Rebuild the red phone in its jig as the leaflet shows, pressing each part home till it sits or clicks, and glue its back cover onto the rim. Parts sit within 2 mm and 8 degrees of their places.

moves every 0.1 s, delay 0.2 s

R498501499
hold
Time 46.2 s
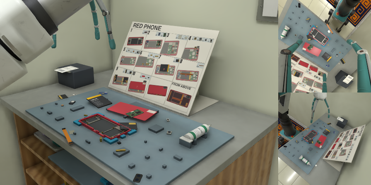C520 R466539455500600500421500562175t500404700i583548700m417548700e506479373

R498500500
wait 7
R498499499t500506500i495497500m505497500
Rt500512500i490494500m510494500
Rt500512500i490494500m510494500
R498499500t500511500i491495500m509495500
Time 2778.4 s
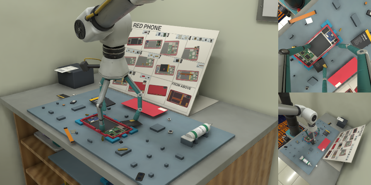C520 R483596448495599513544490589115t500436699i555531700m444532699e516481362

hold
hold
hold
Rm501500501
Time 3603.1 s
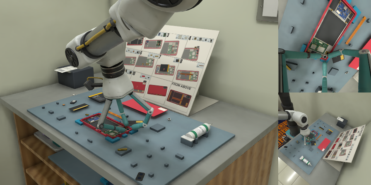C520 R495603434517597517569476569023t500483666i516509668m484509668e511494344

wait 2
Rt500497502
R499500499
R499493499
R502487501500504501500t500499501i499499500m501499500
R510487506500512503500t500504498i496497498m504498498
R519491512501522506500t500507496i493496496m507496496
R527496516500530508500t500501500i501500500m500500501
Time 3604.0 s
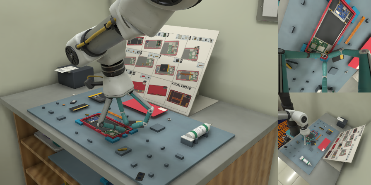C520 R495601434516597517569476568024t500481668i516509668m484509668e512493343

R531498519500535510500i503502502m498501502e502499519
R532499519499537510500t500498502i503502502e502499523
R532499520499537509500e501501525
R532500519498537508500e500503527
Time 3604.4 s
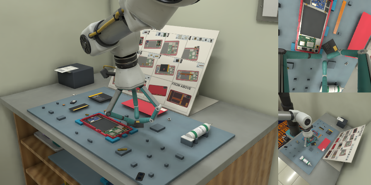C520 R503599439513598513588483545019t500484667i514508667m487508667e512492346

R532499519498537508500e499504529
R532500518497537507500
R530499518497535506500
R526500516497531505500
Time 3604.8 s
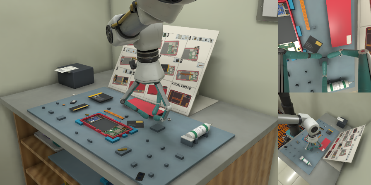C520 R514599445507600507600493504019t500484668i514508667m486508667e512492354

R521499513497525504500
R515500509498518503500
R509500505499512501500
R504500503
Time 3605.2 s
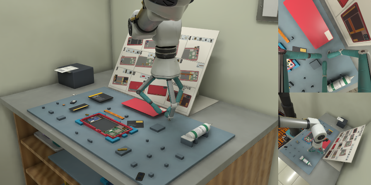C520 R523599450501600502594500467019t500484668i514508667m486508667e511494362

hold
hold
hold
R498500499
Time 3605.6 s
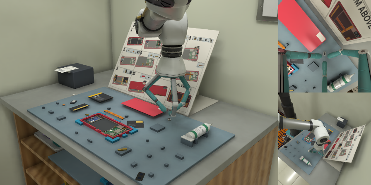C520 R526599452500600501590500457019t500484668i514508667m486508667e511494365

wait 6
R499500500499496500500t500501499i499499499m501499499
R499501500499491500500t500504498i496497498m504497498
R499502501500482500500t500501500i499500500m501499500
R498504501500475500500t500502499i497499499m503498499
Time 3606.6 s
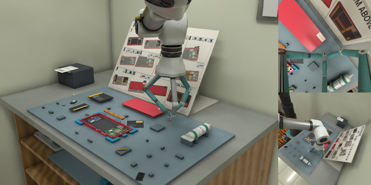C520 R526599452500600500591500458019t500484667i514508667m487508667e511494365

R498504501500469500500t500499501i501501501m498501501e500497511
R498504502500466500500i501500501
R499504502500464500500
R499504502500464500500
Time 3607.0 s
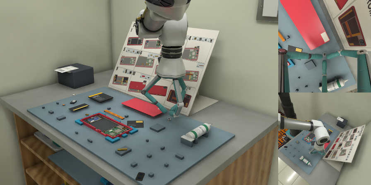C520 R526600452500600500598500482013t500486666i511507666m489506666e511494366

R498505501500465499500
R498504501500467499500
R498503501500471500500
R499503501500476500500
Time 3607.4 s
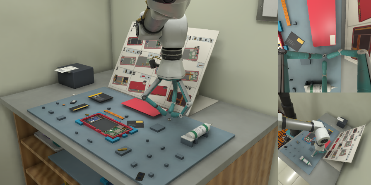C520 R526601453500600500597500523016t500486667i512507667m487507667e511493368

R499504500500483500500e498500512
R498506500500489500500
R498508500500494500500
R498509500
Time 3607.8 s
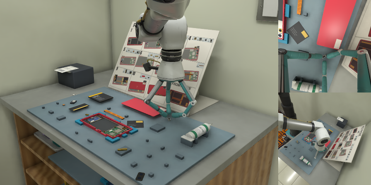C520 R526603453500600500586500550016t500486667i512507667m487507667e511493369

hold
Rt500502500i498499500m502499500
Rt500505500i496498500m504498500
hold
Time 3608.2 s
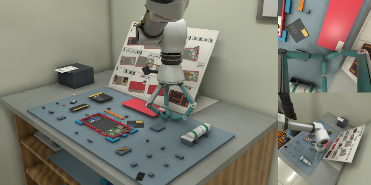C520 R526605454499600500584501555016t500486667i512507667m487507667e511493370

Rt500505500i496498500m504498500
Rt500505500i496498500m504498500
Rt500499500i496498500m500500501
Rt500501499i499499499m502498499
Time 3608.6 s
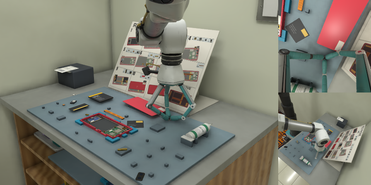C520 R526605454499600500584500555007t500491667i508505667m491505667e511493370

Rt500504497i496498497m505497496
Rt500506497i495497496m507496495
Rt500506497i494496496m508495495
Rm507494495
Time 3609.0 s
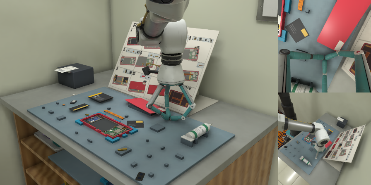C520 R526605454499600500584500555005t500491667i506504667m491505668e511493370

Rm506494496
Ri495497497
hold
hold
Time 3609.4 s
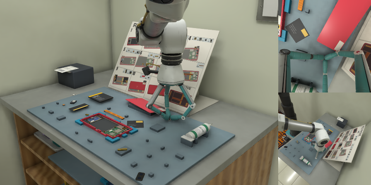C520 R526605454499600500584500555004t500492667i506503666m493506667e511493370

R498499499t500506496m505493496
R498497499
R498495499
R499492500
R498491500
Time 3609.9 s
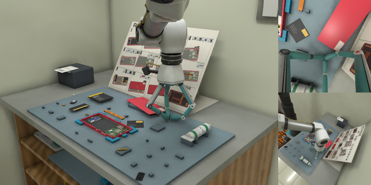C520 R526605453499600500584501555003t500492667i506503666m492506667e511493370

R498490500
R498491500
R498493500
hold
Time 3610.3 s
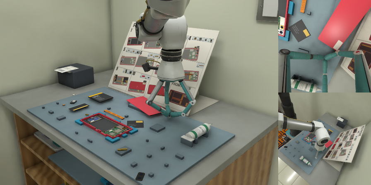C520 R526602453500600500584500555003t500492667i505503666m492506667e511492369

R498498499i495498497m505492496
hold
R499499499
hold
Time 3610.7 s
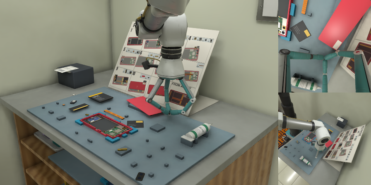C520 R526601454499600500584500555003t500491667i505503666m492506667e512491368

hold
hold
R492499495500504499500t500507496i497499498
R484498490500509499500
R469499480500518500500
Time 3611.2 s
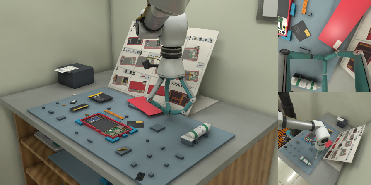C520 R526600453499600500584500555003t500491667i504503666m492506667e512491368

R457499471500527500500e501504474
R447500465500533500500e500505469
R443500462500536500500e499505468
R442501462500536500500
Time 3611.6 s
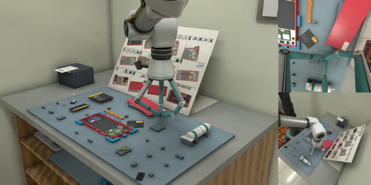C520 R517600447500600500594500535003t500491667i504503666m492506667e512492362

R444501463500535501500
R450501467500532501500i497499499m505491495
R458501472500527500500
R471504481499518500500
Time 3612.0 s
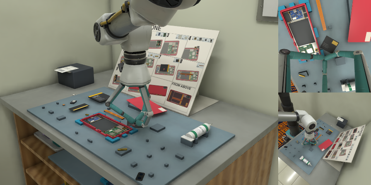C520 R498600434500600500600500496003t500491667i504503666m492506667e512493350

R482506488500511500500
hold
hold
hold
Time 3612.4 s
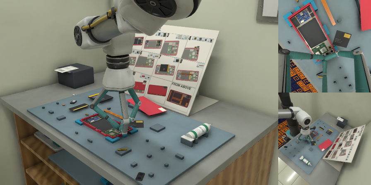C520 R489601428500600500597500475003t500491667i504503666m492505667e510496344

R498501500i498500499
hold
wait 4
Rt500508495i499499500
hold
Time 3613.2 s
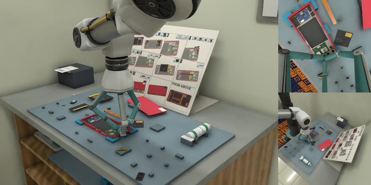C520 R489601428500600500597500474003t500491667i504503666m492505667e510497343

hold
R499502499
R499504499
R499506499
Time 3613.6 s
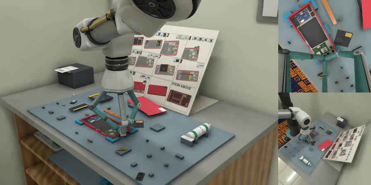C520 R489601428500600500597500474003t500492667i504503666m492506667e510497344

R498506499
hold
Rt500506497i500499500m504493497
Rt500502499m502498499
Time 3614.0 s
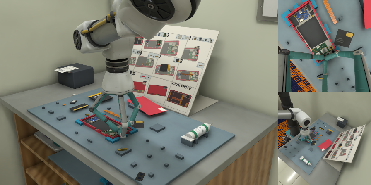C520 R489603428500600500597500474003t500492667i504503666m492506667e509497344

Rt500499500i501500500m499500500
Rt500498500i501501500m499501500
Rt500497500i502502500m498501500
Rt500498500i505503500
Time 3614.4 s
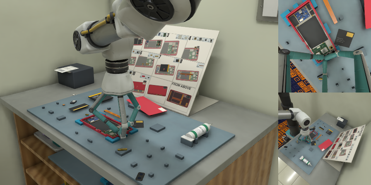C520 R489603427500600500597500474004t500491667i505503667m491506668e509497344

Rm499500500
Rt500500501i503501501
hold
hold
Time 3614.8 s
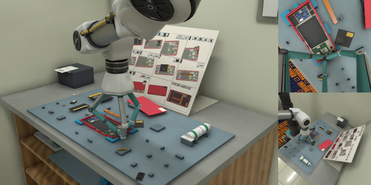C520 R489603427500600500597500474011t500489667i510506667m490506668e509497344

Rt500499500
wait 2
R499499500
R499497500t500498500i503501500m497501500
R499493500t500495500i505503500m495502500
R498491500
R498492500e504493504
Re503496505
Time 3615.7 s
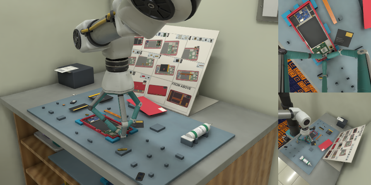C520 R489602427500600500597500474019t500484668i514508668m486508668e510497343

R499499500499500500500
hold
hold
R498500500
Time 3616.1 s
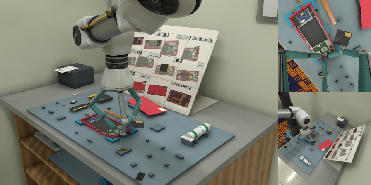C520 R489600427500600500597500474022t500483668i515509668m485508668e510496344

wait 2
R498500500501495500500t500495500i505502500m495503500
R498500500501489501500t500494500i505503500
R497501500501480501500
R496501501501472502500
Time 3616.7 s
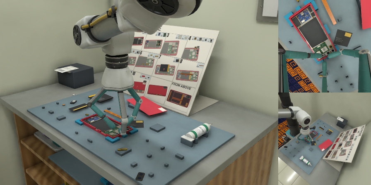C520 R489600428500600500597500475025t500481668i516509668m484509668e510496344

R495501501502466502500
R495500501502463502500
R495501500503461502500e504491504
R495500501503461502500
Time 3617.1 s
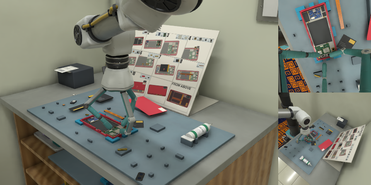C520 R488600428498600501600502502034t500477668i520512668m480511668e511494344

R496500501503461502500
R495501501503461502500
R495501501504461502500
R495501501504461501500
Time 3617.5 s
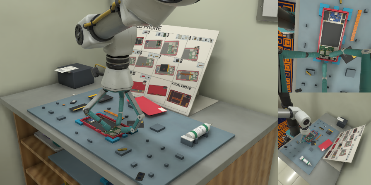C520 R486600429495600503589504546034t500477668i520512668m480511668e512492344

R495500501505461501500e503493505
R495500501505461501500e504491506
R495500502505461501500
R495501502506461501500
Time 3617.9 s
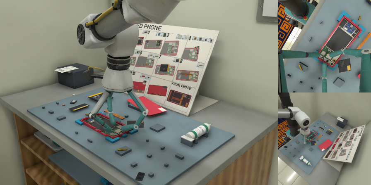C520 R485600429491600504560502580034t500477668i520512668m480511668e513490345

R494501501506461500500
R494501501506461500500
R495500501507461500500
R495501502507461500500
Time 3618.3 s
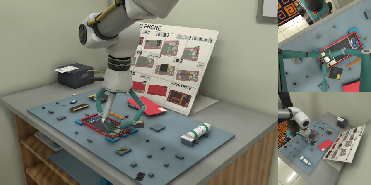C520 R484601430488599506519497598034t500477668i520512668m480511668e514487346

R495501501507462500500e503492506
R495501501507462500500
R495500501508462500500
R495501501508461499500
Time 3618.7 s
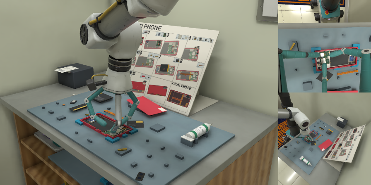C520 R482601430485599508475489596034t500477668i520512668m480511668e514486346

R495501501508462499500
R495501501508463499500
R495500502508469499500
R496500501506474499500
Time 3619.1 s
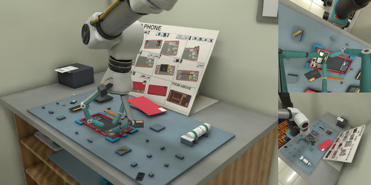C520 R481601431481598509436481575034t500477668i520512668m480511668e515484347

R496500500505481499500
R497501500504485500500
R498503500502491500500
R499505499
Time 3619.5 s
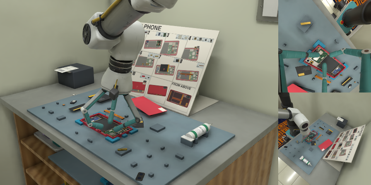C520 R480600432479597510416477549034t500477668i520512668m480511668e515483347

R498506499
R498506499
R500505498e501499505
R502504498
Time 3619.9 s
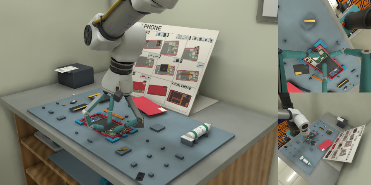C520 R480602432478597510412476542034t500477668i520512668m480511668e515483348

R501502498
Rt500498501
hold
Rt500497502
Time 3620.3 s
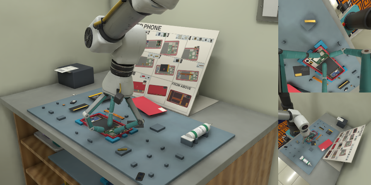C520 R480603431478597510412476542032t500479666i520512668m480511668e516483348

hold
R498501499t500497502
Rt500497502
Rt500496502
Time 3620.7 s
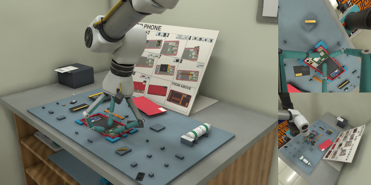C520 R480602431478597510412476542033t500478667i520512668m480511668e516483348

R498501499
R499499499
R500497498
R504494496
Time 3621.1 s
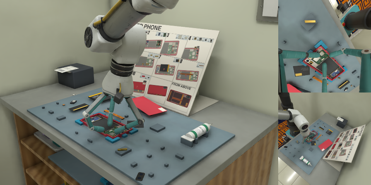C520 R480602431478597510412476542033t500477667i520512668m480511668e516482348

R508493494t500499500
R514494491t500502499
R516497489
R515499490t500502499
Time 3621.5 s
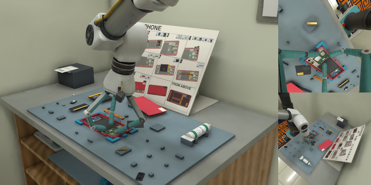C520 R482601430478597510412476542035t500474669i520512668m480511668e516481346

R510500492
hold
hold
hold
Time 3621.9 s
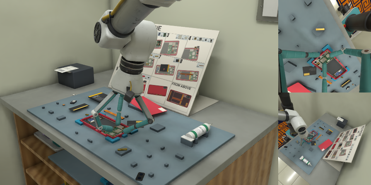C520 R487600427478597510412476542034t500476668i520512668m480511668e516479343

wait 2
R498500499500496499500
R497501499500491499500
R495501498500482498500
R494501498500474497500
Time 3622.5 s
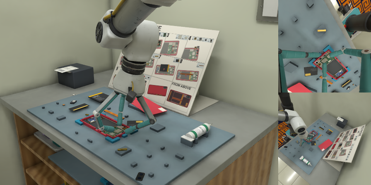C520 R488600427478597510412476541034t500476667i520512668m480511668e516479342

R493501497500468497500e503496522
R492502497499465498500e503496525
R492502497499464499500
R492502497499464500500
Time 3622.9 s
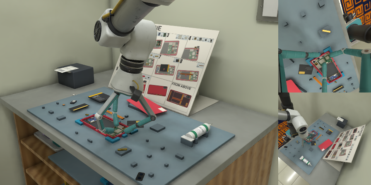C520 R486600426479598505404478517034t500476667i520512668m480511668e516479346

R493502497499464500500
R493502496499466501500
R493502497499470501500
R494501497499475502500
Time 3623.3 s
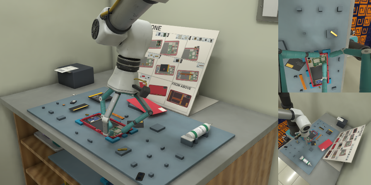C520 R484601424479598495405478477034t500476667i520512668m480511668e517478353

R495502498499482501500
R497502499499488501500
R497504499
R498504499500497500500
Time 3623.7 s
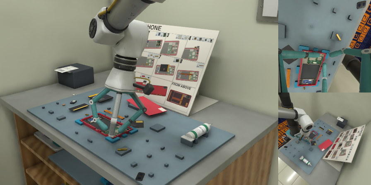C520 R483601423480597488417476450034t500476667i520512668m480511668e517478358

R498505499
R499504500
R498504500
R497503501
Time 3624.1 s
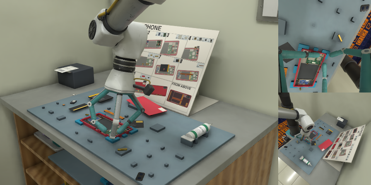C520 R482602423480597486420476445033t500477667i520512668m480511668e517478359

R497502501t500499501
R496501501
hold
R496500501
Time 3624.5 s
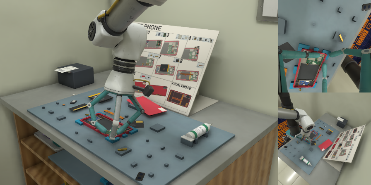C520 R482603423480597486420476445033t500478667i520512668m480511668e517479360

R497499500t500498502
R498498500
hold
hold
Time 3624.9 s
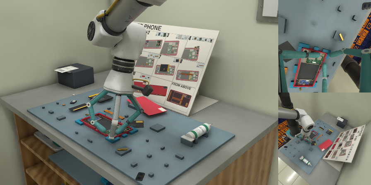C520 R482603423480597486420476445033t500477667i520512668m480511668e517479360

Rt500500499
hold
Rt500501499
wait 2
R499498500
R500496500e501495504
R502493501
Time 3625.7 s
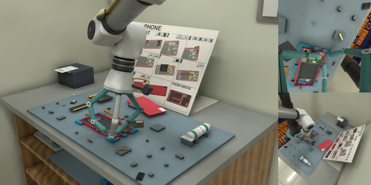C520 R482602424480597486420476445034t500477668i520512668m480511668e517479360

R506493504
R511496506
R514499508
R512500507
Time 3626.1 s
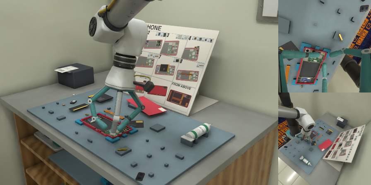C520 R483600424480597487420476445034t500477668i520512668m480511668e517477360

R508500505
R503500503
hold
hold
